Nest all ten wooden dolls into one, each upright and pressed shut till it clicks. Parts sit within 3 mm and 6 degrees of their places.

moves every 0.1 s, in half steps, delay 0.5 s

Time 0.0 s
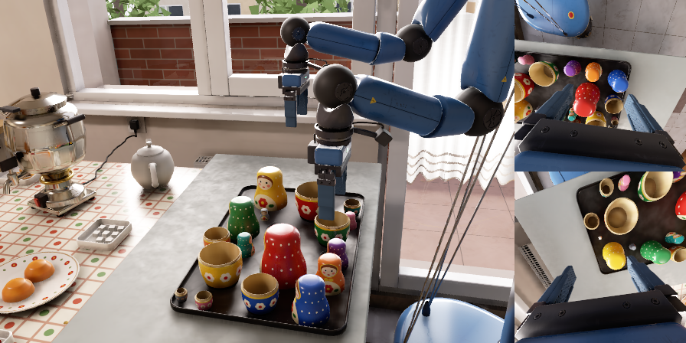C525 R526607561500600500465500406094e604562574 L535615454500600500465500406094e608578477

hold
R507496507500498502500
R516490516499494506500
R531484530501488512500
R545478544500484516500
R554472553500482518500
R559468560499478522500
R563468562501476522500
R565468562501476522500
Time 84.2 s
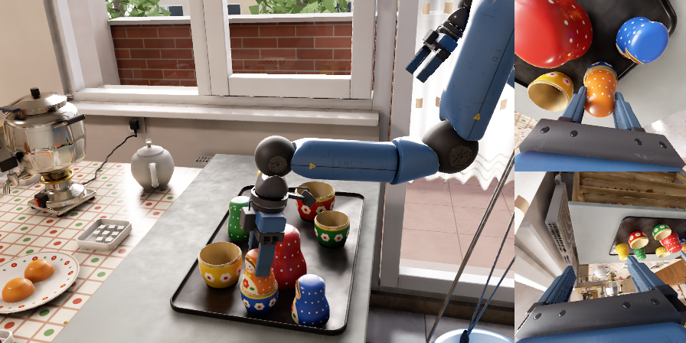C525 R612589593439579499501500400094e678589536 L497643446482598495526500403048e588587455

hold
hold
L500484500
L502466500500500500515
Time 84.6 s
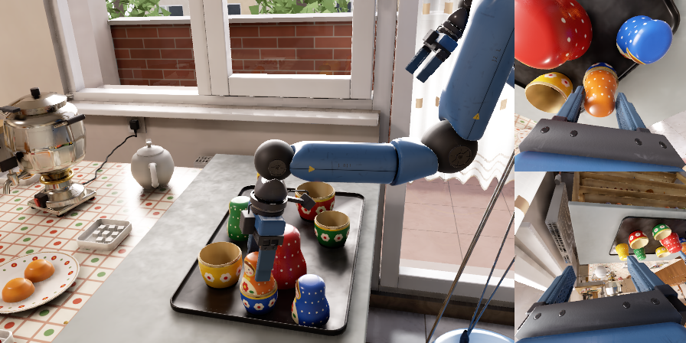C525 R612589593439579500501500400094e678589536 L497644446482598495526500403058e588587455

L504446499
L512436498
L537446490
L566466482500500498500
L583496476
L583526476
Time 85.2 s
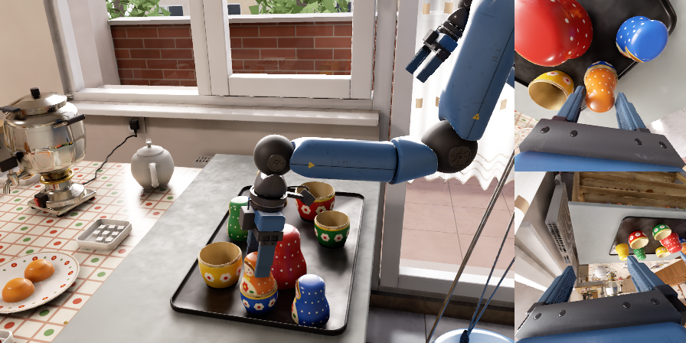C525 R612589593439579500501500400094e678589536 L497641446482598495526500403058e588587455

L570544481502500498500
L552550487
L531548491
L515538495
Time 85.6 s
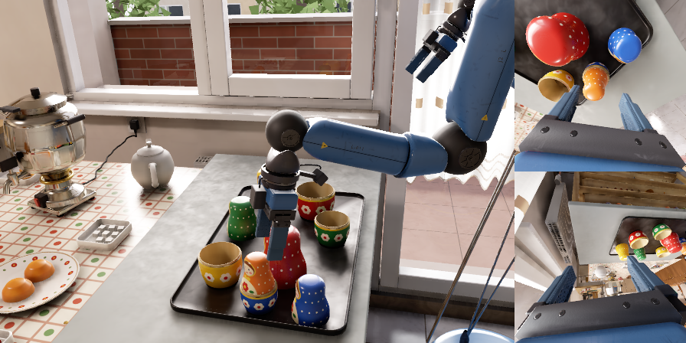C525 R612589593439579499501500400094e678589536 L505630444482598495526500403073e594588455

L505520497
hold
hold
hold
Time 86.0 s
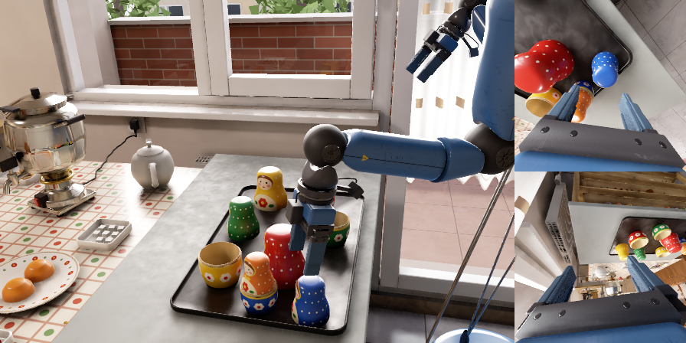C525 R612589593439579499501500400094e679589536 L519636440483598496526501403073e609589456

L500516502
L500536502
L502548502
L502548500
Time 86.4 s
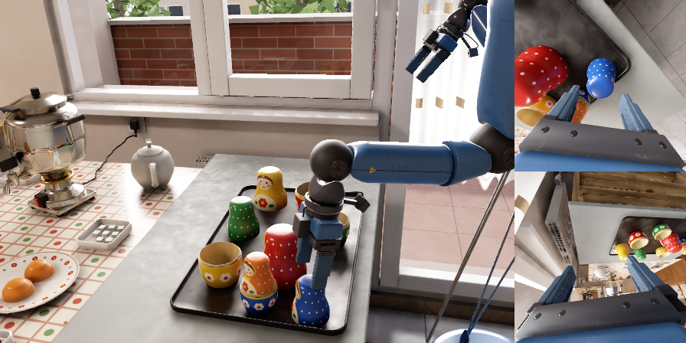C525 R612589593439579500501500400094e678589536 L522643439483598496526500403073e611589457

L500536500
L500520500
L500508500
hold
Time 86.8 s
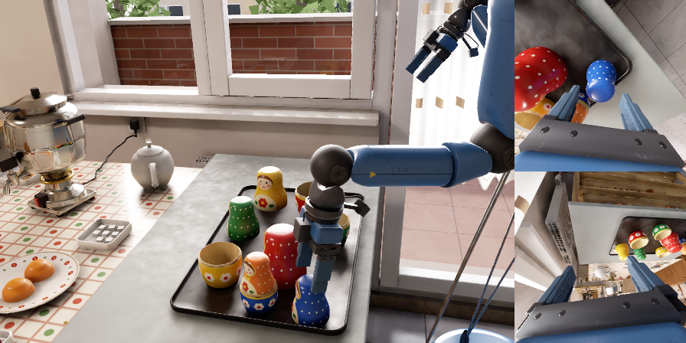C525 R612589593439579499501500400094e678589536 L523647439483598496526500403073e611589457

hold
L500500500500500500460
L500500500500500500460
L500500500500500500460
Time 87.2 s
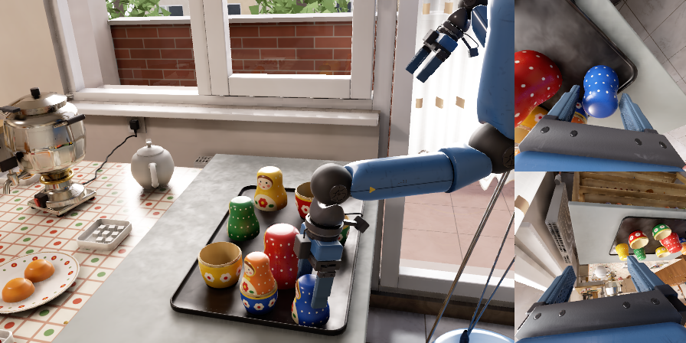C525 R612589593439579500501500400094e678589536 L523655439483598496526500403073e611589457

hold
L500498500500500500460
L500498500500500500490
L500500500500500500490
L500500500500500500490
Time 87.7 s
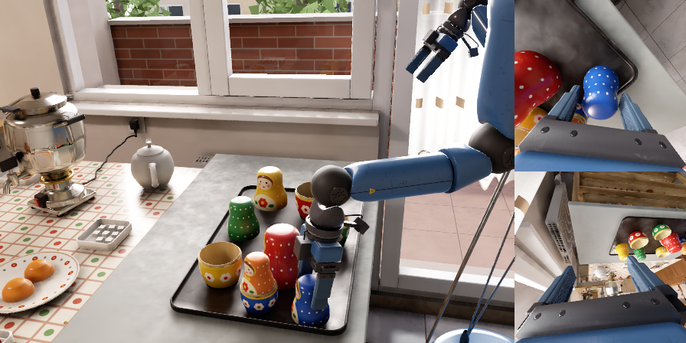C525 R612589593439579499501500400094e678589536 L523655439483598496526500403065e611589457

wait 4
L502482500
L500460500
L500436500
L496416501500502500500
L484404503500510500500
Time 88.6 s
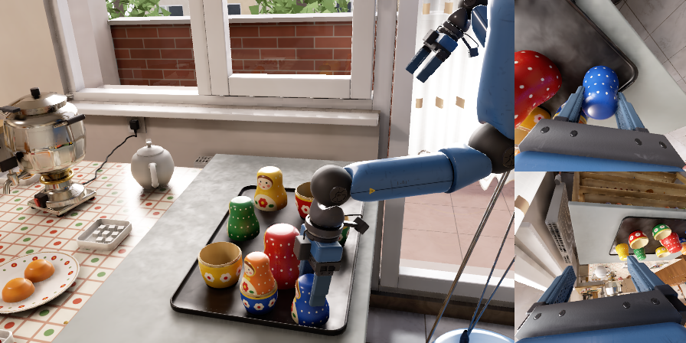C525 R612589593439579500501500400094e678589536 L523655439483598496526500403055e611589457

L469402507500518500500
L453410512500526498500
L442422516500532498500
L436442518500536500500
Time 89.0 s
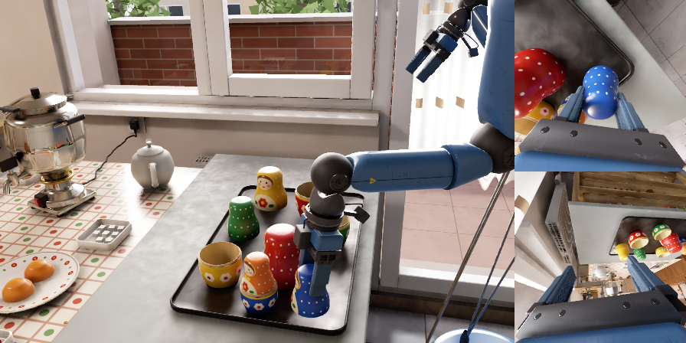C525 R612589593439579500501500400094e678589536 L523647439483598496526500403055e611589457

L436460516500538500500
L442480514500536500500
L448496515500530502500
L463514510500522502500
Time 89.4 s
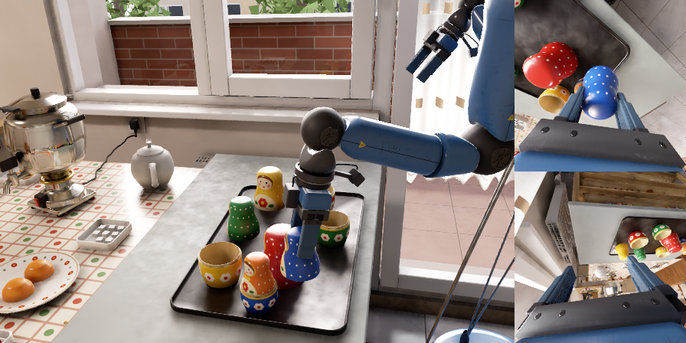C525 R612589593439579500501500400094e678589536 L516626441482598498513500401055e603589455

L478526505500514500500
L490520502
hold
hold
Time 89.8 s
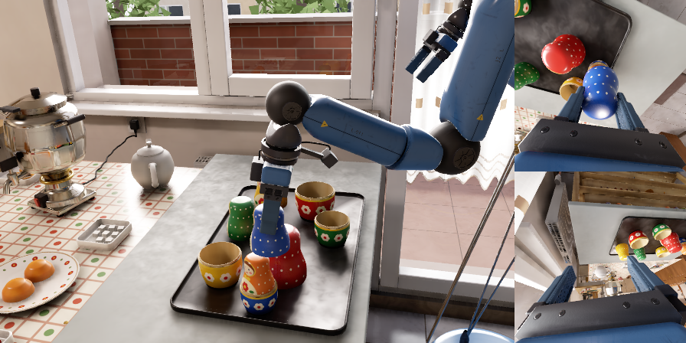C525 R612589593439579499501500400094e678589536 L503617444483599502485500401055e587587453

hold
hold
hold
L502514500
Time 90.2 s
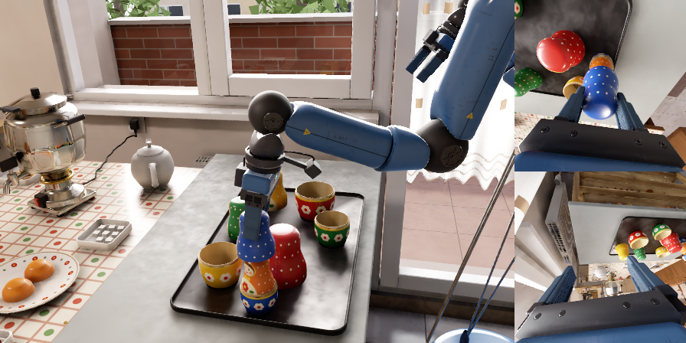C525 R612589593439579499501500400094e678589536 L497621446483599504474500404055e583586453

L502532502
L500548502
L500556500
L502558500
L502554500
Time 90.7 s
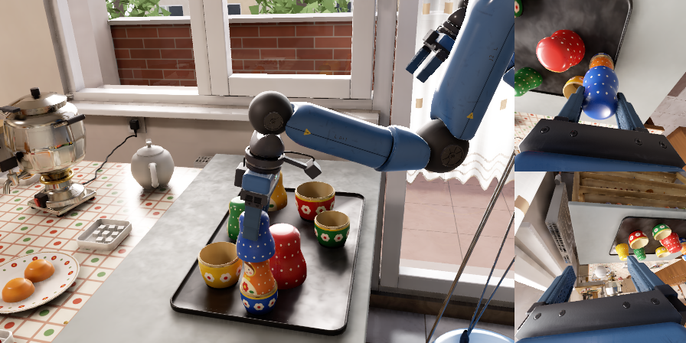C525 R612589593439579500501500400094e678589536 L497621446483598504474500403055e583586453

L500540500
L500524500
L500514500
L500510500
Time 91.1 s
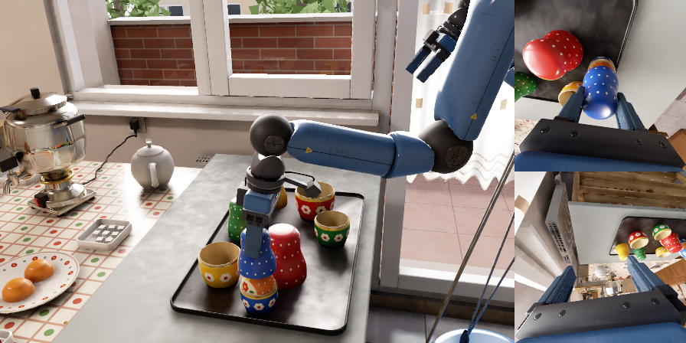C525 R612589593439579499501500400094e678589536 L497632446483599504474500403055e585586453

L500506500
hold
hold
L500506500
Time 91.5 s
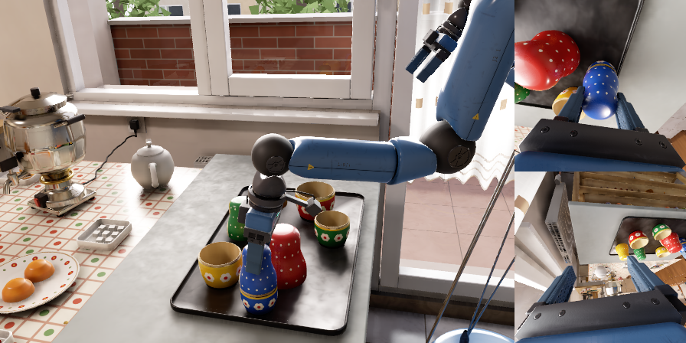C525 R612589593439579500501500400094e678589536 L497640446483598504474500403055e586586453

L500510500
L500514500
L500516500
L502518500
hold
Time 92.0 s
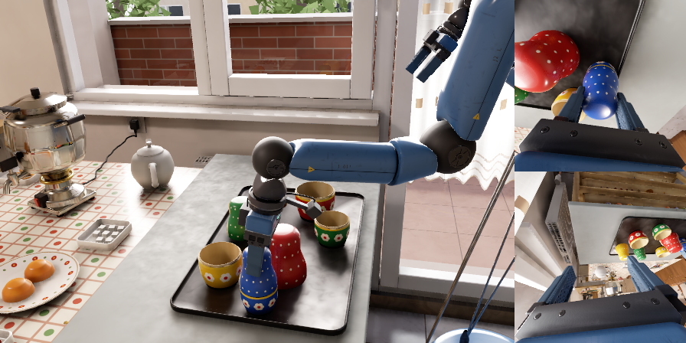C525 R612589593439579500501500400094e678589536 L497641446483598504474500403055e587586453

hold
hold
L502498500
L502478500
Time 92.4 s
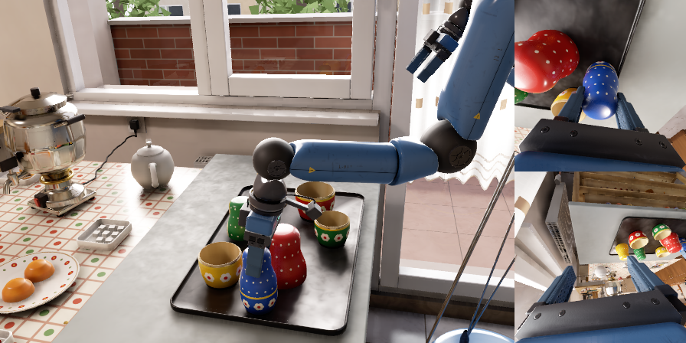C525 R613589593438579499501500400094e679589536 L497642446482598504474500404055e586586453

L498446500
L500422502
L508408510
L517404521
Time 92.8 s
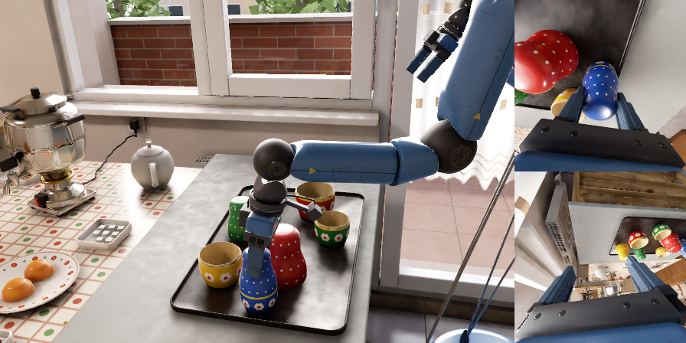C525 R613589593438579499501500400094e679589536 L497642446482598504474500404055e587586453

L526412535
L535422550500500502500
L546440562501500504500
L554454570501500506500
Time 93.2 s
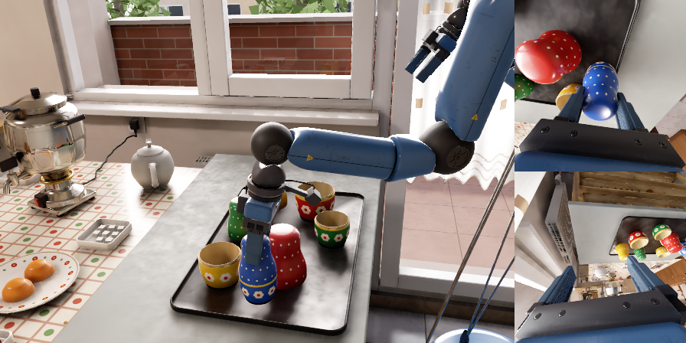C525 R612589593439579500501500400094e678589536 L497632446483598504474500403055e586586453

L559470575501500506500
L562482579503502505500
L562494581
L562504581
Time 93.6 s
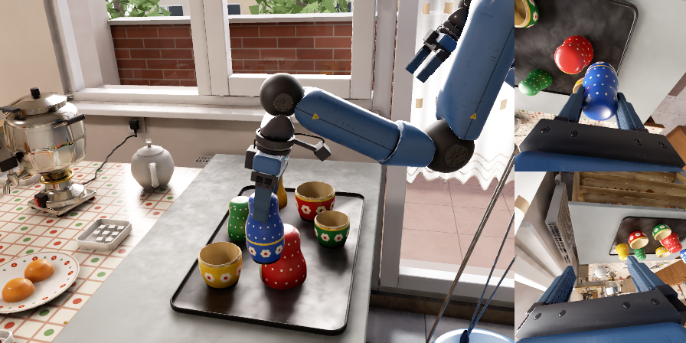C525 R612589593439579500501500400094e678589536 L503613454482598504474499403055e587587455

L562514579501500496500
L562520579501500494500
L559530577501500494500
L559536573499500494500
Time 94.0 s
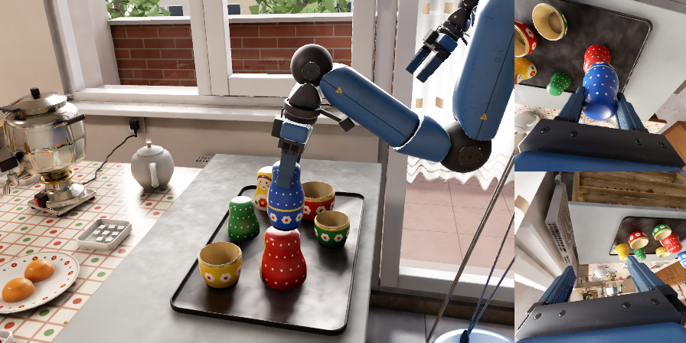C525 R612589593439579500501500400094e678589536 L515606470478597505474499403055e597588458

L553544564
L542548552
L527544533502500500500
L514536517
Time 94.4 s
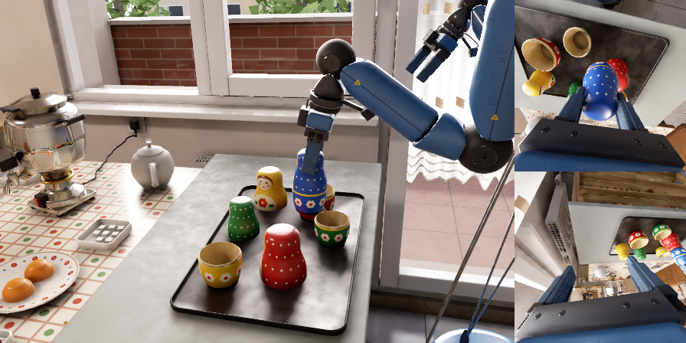C525 R612589593439579500501500400094e678589536 L529608487480598505474500403055e606589457

L506520507
hold
hold
hold
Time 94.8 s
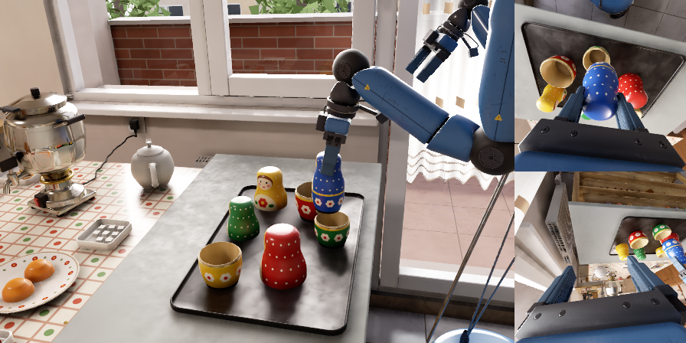C525 R612589593439579500501500400094e678589536 L540617501482598504474499403055e611589454

L502518502
L502536502
L502548500
L500552500
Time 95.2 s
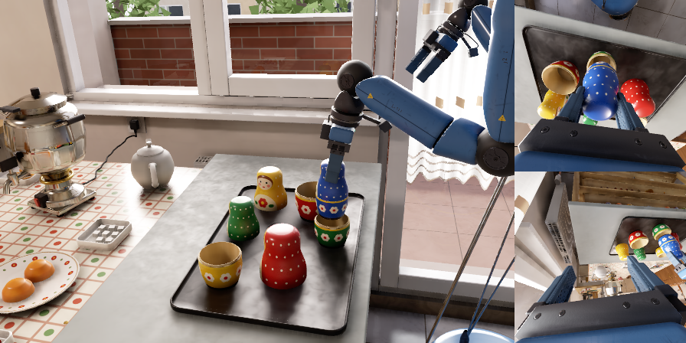C525 R612589593439579500501500400094e678589536 L542622503482598505474500403055e612589453

L502552500
L502548502
L502534502
L502520502500500500511
